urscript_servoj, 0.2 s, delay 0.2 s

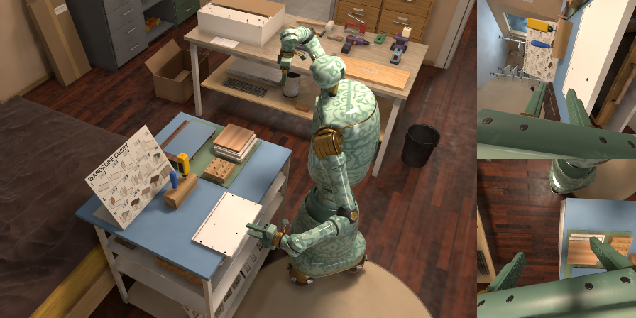R joints 137 52 -80 122 -103 140 -155, 338 -235 413, 0 0 -100, 0 100 0, 110. L joints -20 19 52 101 133 -71 29, 365 493 102, 95 -29 -14, -13 5 -99, 36. Torso joints 276. Base. Camera 172 1575 1562, 16 -71 -69, -98 -22 0
servoj([2.3863, 0.9004, -1.4000, 2.1323, -1.8004, 2.4450, -2.7013]) # right
rq_move(0) # right
servoj([-0.3410, 0.3239, 0.9032, 1.7556, 2.3278, -1.2397, 0.4979]) # left
rq_move(172) # left
set_torso([0.276])
set_base([0.000, 0.000, 0.0000])

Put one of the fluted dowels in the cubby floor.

servoj([-0.3549, 0.5415, 0.6000, 2.1199, 1.5838, -1.0283, 1.2153]) # left
rq_move(204) # left
set_base([0.000, 0.000, 0.0005])
